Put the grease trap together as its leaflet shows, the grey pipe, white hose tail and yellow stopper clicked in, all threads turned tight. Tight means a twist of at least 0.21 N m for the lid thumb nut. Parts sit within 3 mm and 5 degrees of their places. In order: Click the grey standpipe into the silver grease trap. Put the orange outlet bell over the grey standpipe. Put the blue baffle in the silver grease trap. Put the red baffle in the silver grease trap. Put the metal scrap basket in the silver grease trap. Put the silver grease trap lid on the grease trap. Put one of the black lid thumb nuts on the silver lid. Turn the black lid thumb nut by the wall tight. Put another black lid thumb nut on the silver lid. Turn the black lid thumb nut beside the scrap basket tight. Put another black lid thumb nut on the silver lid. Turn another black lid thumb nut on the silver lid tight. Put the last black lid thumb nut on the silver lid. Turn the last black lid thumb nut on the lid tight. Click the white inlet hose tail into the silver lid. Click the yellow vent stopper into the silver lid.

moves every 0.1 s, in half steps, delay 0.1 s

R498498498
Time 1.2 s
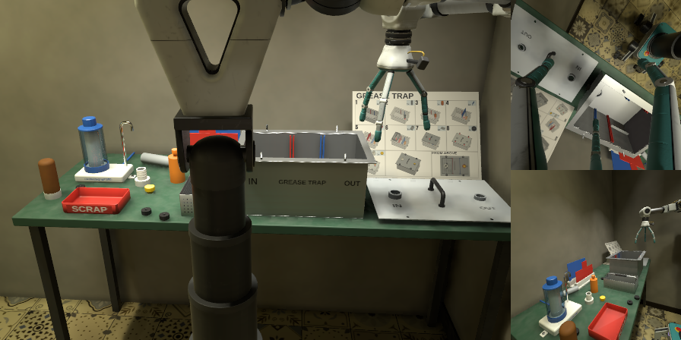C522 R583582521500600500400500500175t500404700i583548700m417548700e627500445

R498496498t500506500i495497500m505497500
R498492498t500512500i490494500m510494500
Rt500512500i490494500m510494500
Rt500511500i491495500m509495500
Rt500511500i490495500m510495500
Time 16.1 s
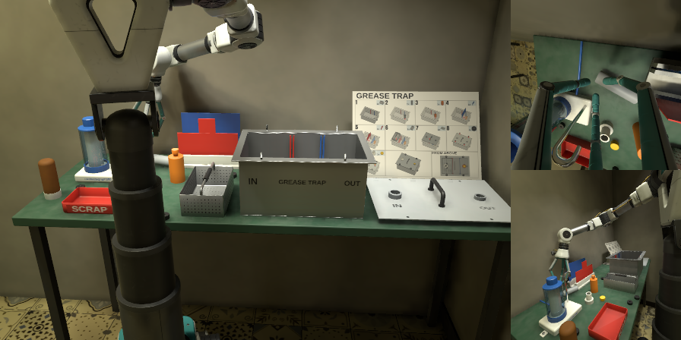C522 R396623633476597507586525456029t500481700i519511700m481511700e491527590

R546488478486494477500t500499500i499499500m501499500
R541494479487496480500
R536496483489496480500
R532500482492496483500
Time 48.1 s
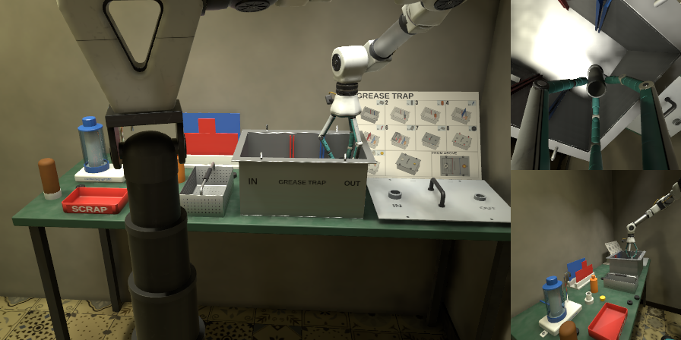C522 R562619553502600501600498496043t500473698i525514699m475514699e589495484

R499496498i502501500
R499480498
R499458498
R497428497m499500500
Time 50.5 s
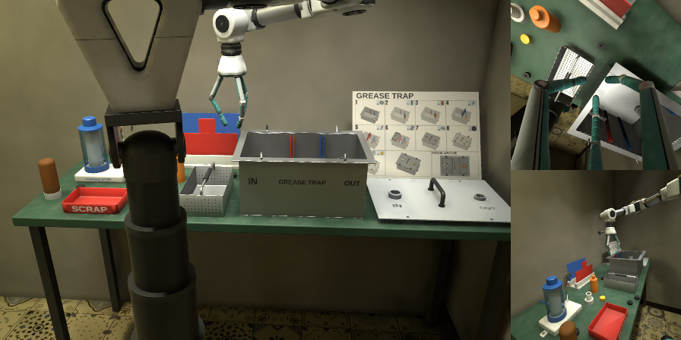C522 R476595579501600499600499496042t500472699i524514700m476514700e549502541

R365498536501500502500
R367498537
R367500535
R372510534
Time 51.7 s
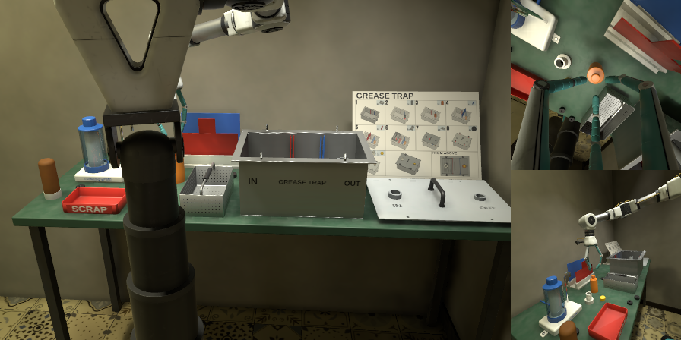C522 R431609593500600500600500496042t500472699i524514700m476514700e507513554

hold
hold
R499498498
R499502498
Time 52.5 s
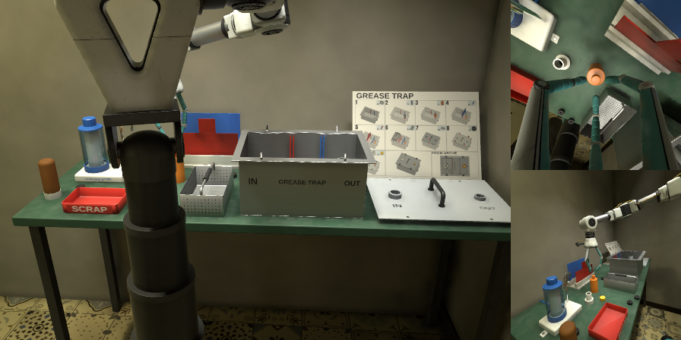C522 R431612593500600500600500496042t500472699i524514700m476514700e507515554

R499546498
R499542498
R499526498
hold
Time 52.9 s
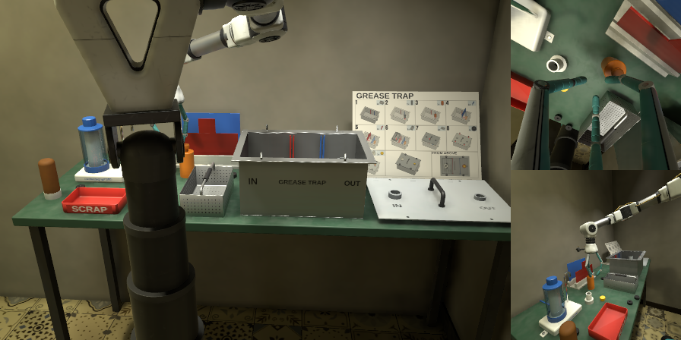C522 R431621593500600500600500496042t500472699i524514700m476514700e505520553

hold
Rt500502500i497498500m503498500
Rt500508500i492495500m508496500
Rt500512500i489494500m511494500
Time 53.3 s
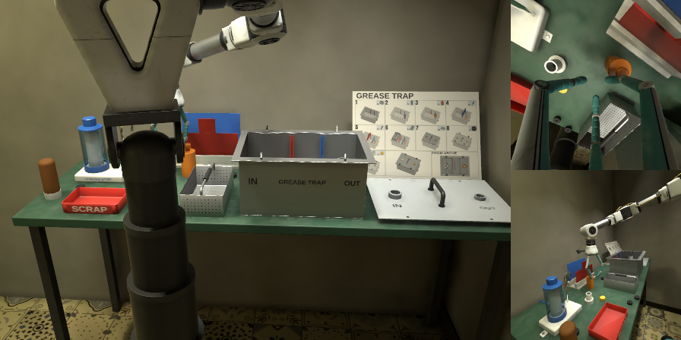C522 R431623593500600500600500496038t500474699i522513700m478513700e505520553

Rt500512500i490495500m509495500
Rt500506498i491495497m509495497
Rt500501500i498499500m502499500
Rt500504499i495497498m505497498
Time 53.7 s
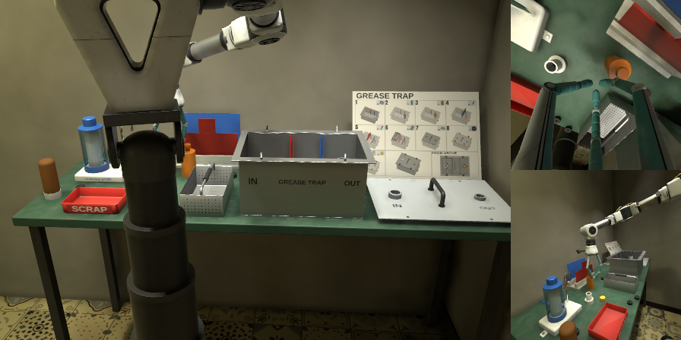C522 R431623593500600500600500496012t500487699i510506699m489506699e505520553

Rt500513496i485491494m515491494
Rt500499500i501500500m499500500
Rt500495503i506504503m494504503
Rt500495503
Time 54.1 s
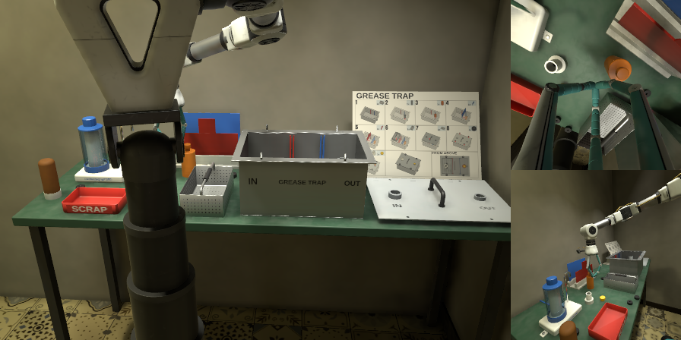C522 R431622593500600500600500496000t500492697i505502697m495502697e505520553

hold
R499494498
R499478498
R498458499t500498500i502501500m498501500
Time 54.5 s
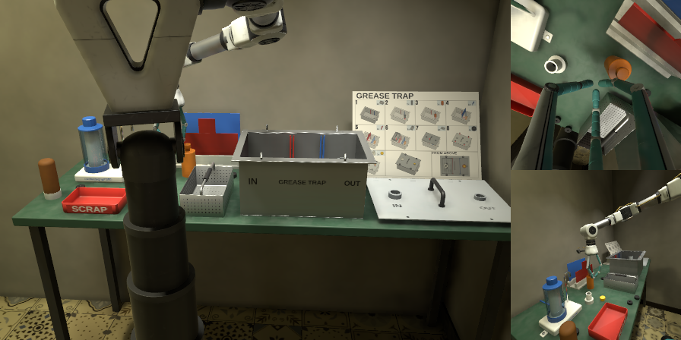C522 R431622593500600500600500496012t500487700i511506700m489506700e505520553

R504432507t500493500i507504500m493504500
R513418520t500488500i511506500m489506500
R531424546t500489500i511506500m490506500
R544448565
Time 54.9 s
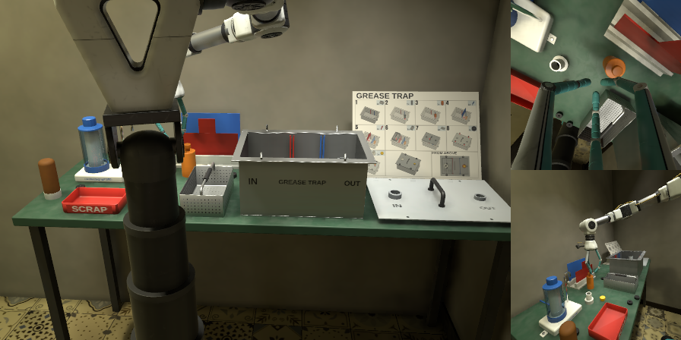C522 R432611596500600500600500496032t500477700i519511700m480511700e508514554

R539484559
R526512539
R510520515
hold
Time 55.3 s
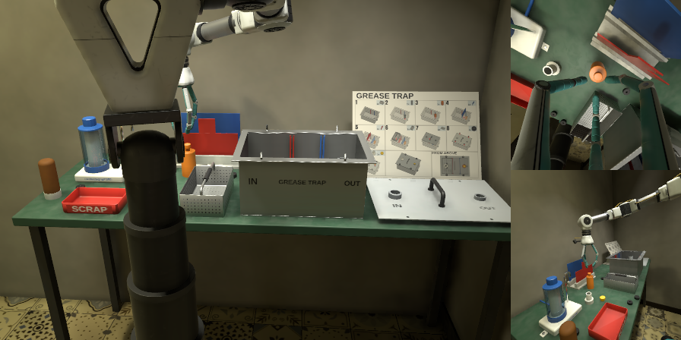C522 R438608604500600500600500496041t500473700i524514700m477514700e509513554

hold
hold
R499514496
R499532498
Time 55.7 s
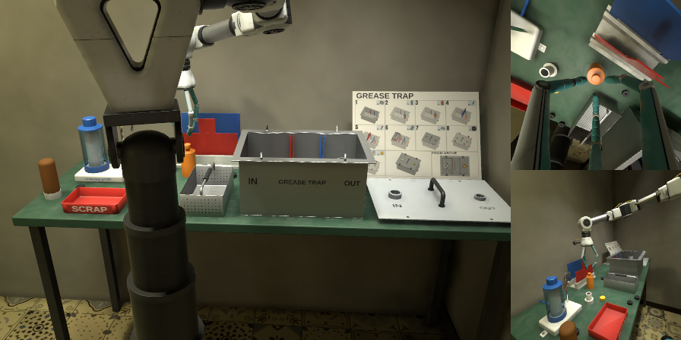C522 R439610605500600500600500496042t500473700i524514700m477514700e508514554

R499546496
R499548498
R499546498
R499540498
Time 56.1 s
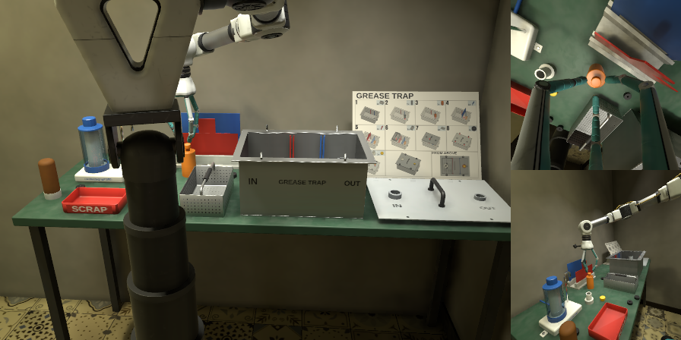C522 R439617605500600500600500496042t500473700i524514700m477514700e507517553

R499526498
hold
hold
Rt500504500i497498500m503498500
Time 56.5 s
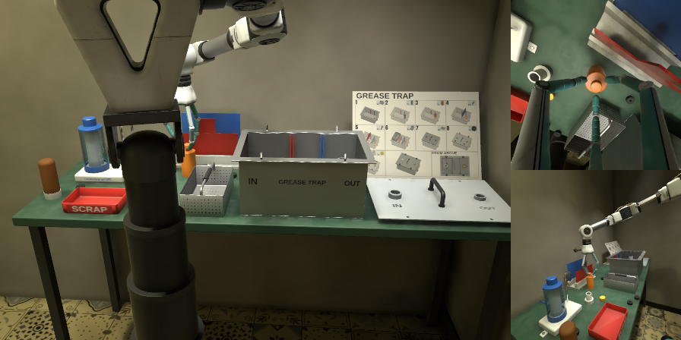C522 R439622605500600500600500496042t500473700i524514700m477514700e505520553

Rt500510500i492495500m508495500
Rt500513500i489494500m511494500
Rt500507500i490494500m509495500
Rt500505500i495497500
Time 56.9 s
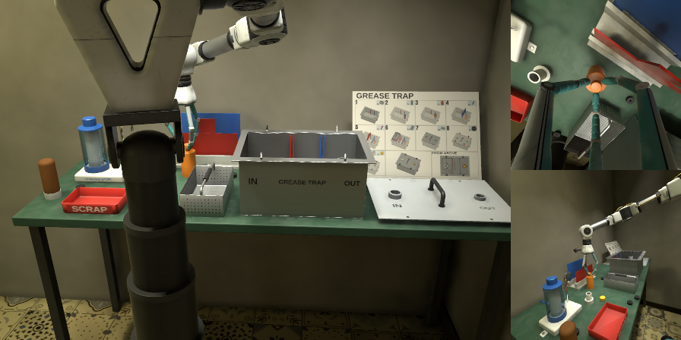C522 R439623605500600500600500496024t500483700i517510700m484509700e505520553

R499498498t500508497i492496497m508495497
Rt500518493i481489491m519489491
Rt500522491i474485487m526485487
Rt500520492
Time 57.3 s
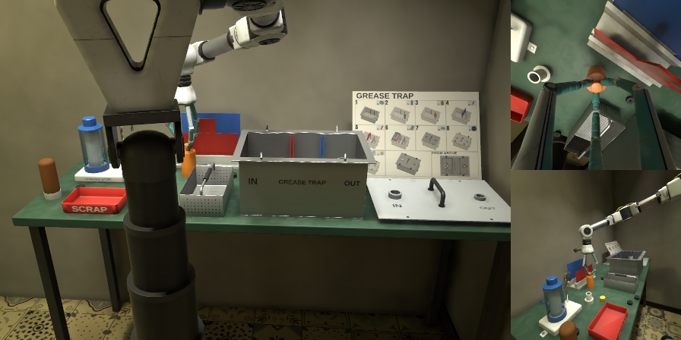C522 R439623605500600500600500496018t500486700i514509700m486508700e505520553

Rt500524490i469481484m531481484
Rt500526489i467480483m533480483
Ri466479482
Rm534480482
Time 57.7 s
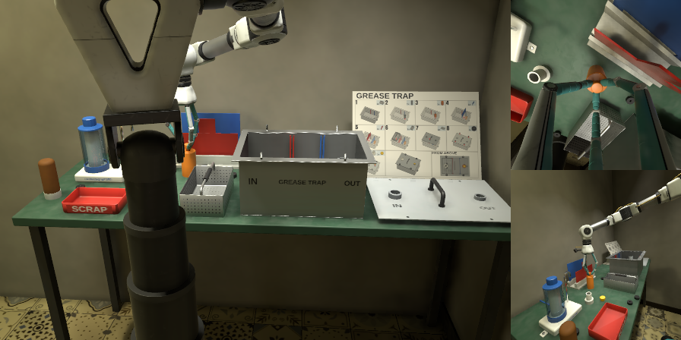C522 R439623605500600500600500496017t500487699i514509699m487508699e505520553

hold
R499494498
R499478498
R499458498
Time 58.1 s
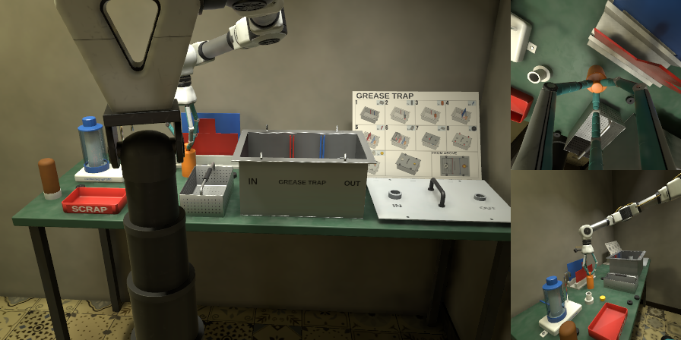C522 R439623605500600500600500496017t500487699i514509699m487508699e505520553

R499434498
R499416498
R499394498e520444510
R499376498
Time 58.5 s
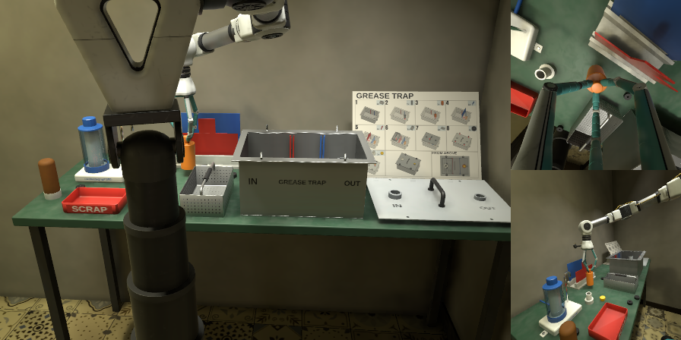C522 R439614605500600500600500496017t500487699i514509699m487508699e508516554

R499362496
R502358494
R511360491
R527366485
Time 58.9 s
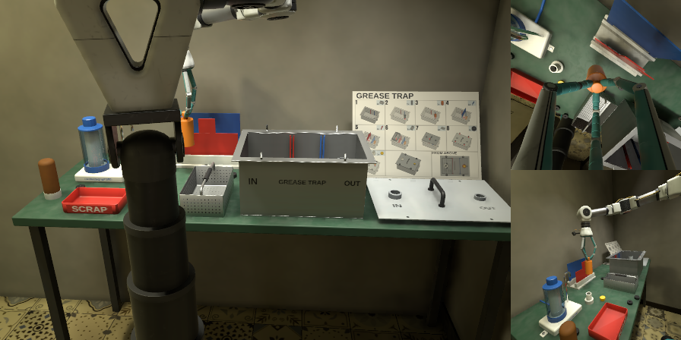C522 R439592605500600501600500496017t500487699i514509699m487508699e512504555

R553380476
R577398464
R601428454
R617452448
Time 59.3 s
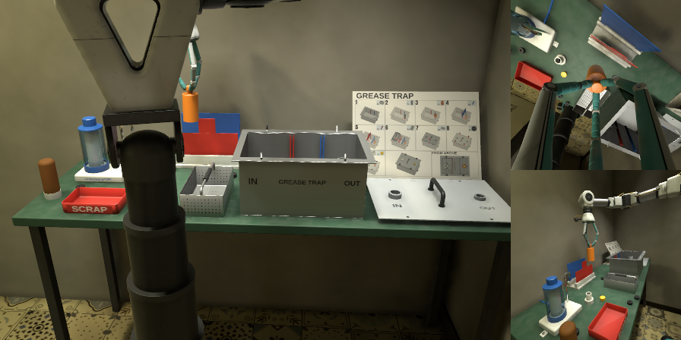C522 R446571602500600501600500496017t500487699i514509699m487508699e522494553

R624476446499500498500
R626488444t500525490m535481482
R626496444
R627496443e612498428
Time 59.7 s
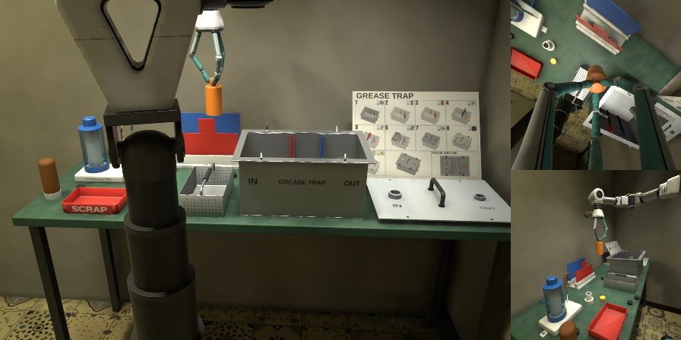C522 R467565593500600501600500496017t500487699i514509699m487508699e543492545

R627498443e608498421
R627496443e602500411
R626496444e595502407
R626496444e591504401
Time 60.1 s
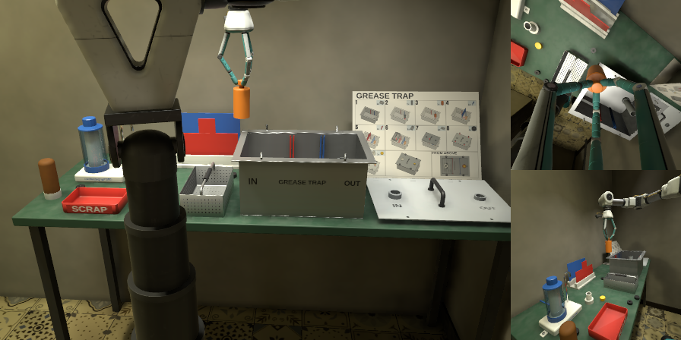C522 R489565583500600501600500496017t500487699i514509700m487509699e562491531

R626498444499500498500e583504397
R625498442e577504391
R625498442
R626496444
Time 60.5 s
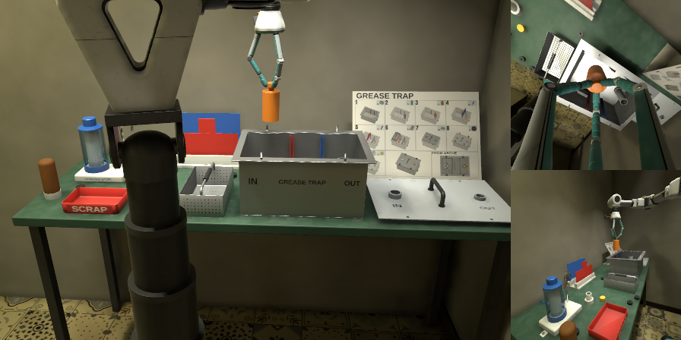C522 R512565574501600501600499496017t500487699i514509700m487509699e576492513

R626496444
R626496444
R626498444499500498500
R624502444t500524490i465480481
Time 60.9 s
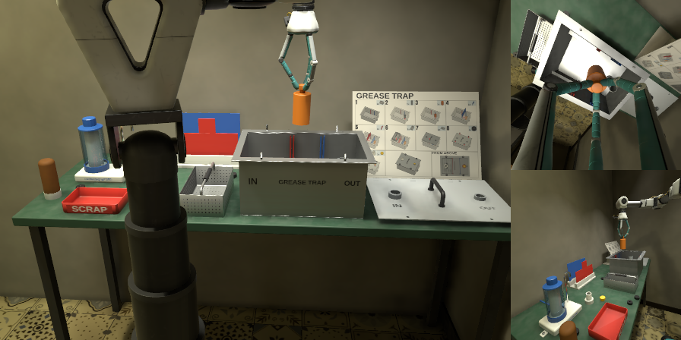C522 R534565564501600501600499496017t500487699i514509700m487509699e586492493

R617518448
R602538454
R576562466
R548576476
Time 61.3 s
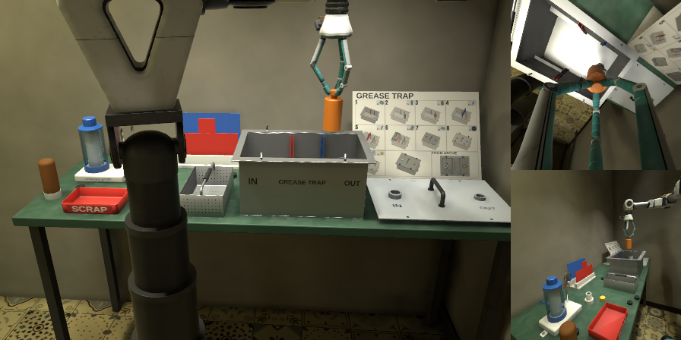C522 R555568555502600500600498496017t500487699i514509699m487508699e591492474

R525574486
R509560492
R501534496
hold
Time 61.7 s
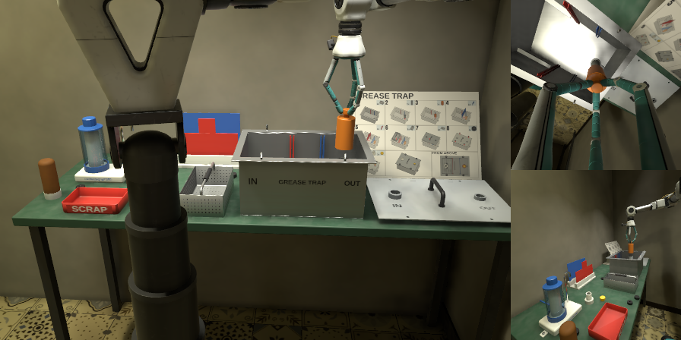C522 R561581552502600500600498496017t500487699i514509699m487508699e591492470

hold
hold
R498506499
R498516499501500498500
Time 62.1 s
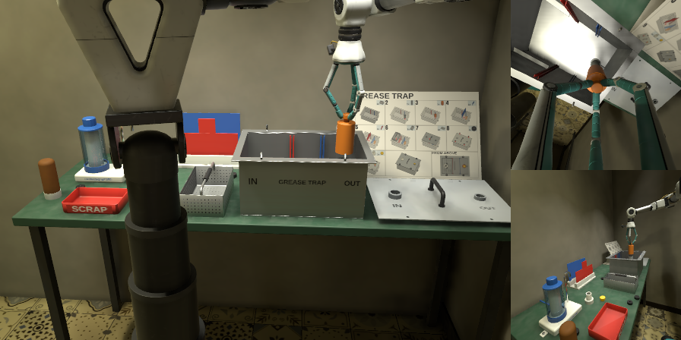C522 R561583552502600500600498496017t500487699i514509699m487508699e591492471

R496526499
R497528497501500498500
R497530497
R499530498
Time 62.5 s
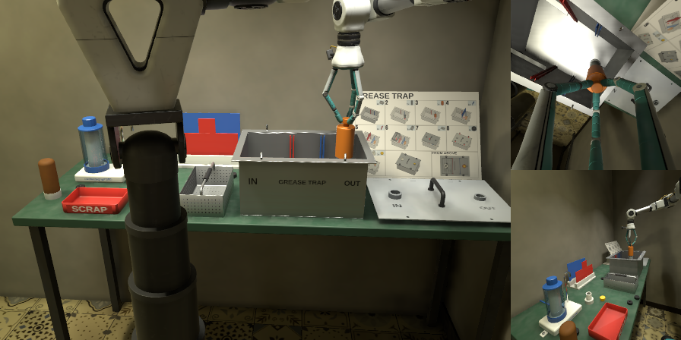C522 R561587552503600500600497496017t500487699i514509699m487508699e591492472

R499532498
R499534498
R497544497
R497552497
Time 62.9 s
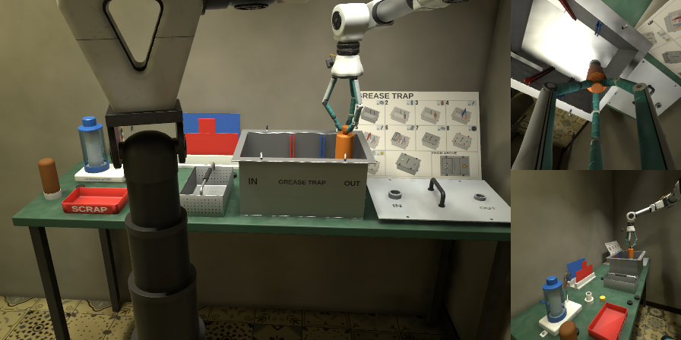C522 R561593552503600500600497496017t500487699i514509699m487508699e591492474

R499558498t500523491m536481481
R499558498
R499550498
R499542498
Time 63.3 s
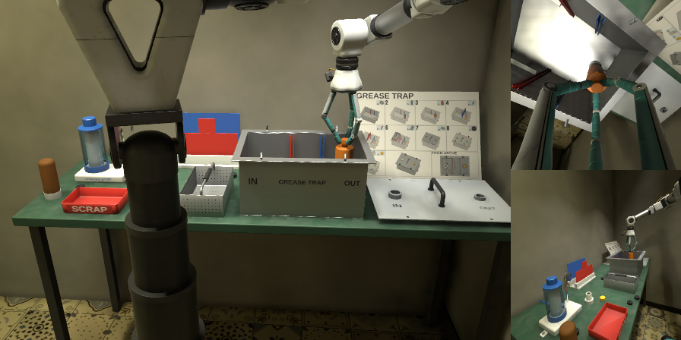C522 R561603552503600500600497496017t500487699i514509699m487508699e590493477

R497530497
R497522497
hold
hold
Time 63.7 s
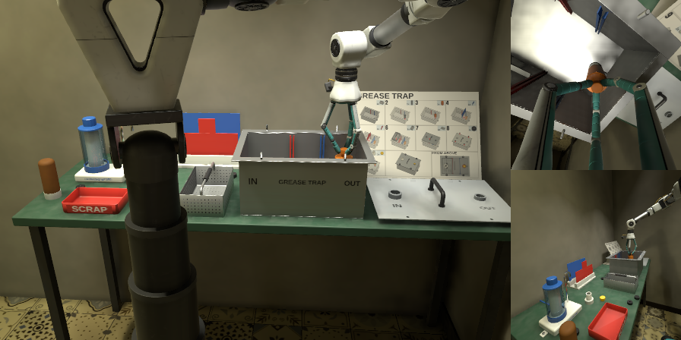C522 R561610552503600500600497496017t500487699i514509699m487508699e590494480

R499498498
hold
hold
Rt500512496i481489492m519490492
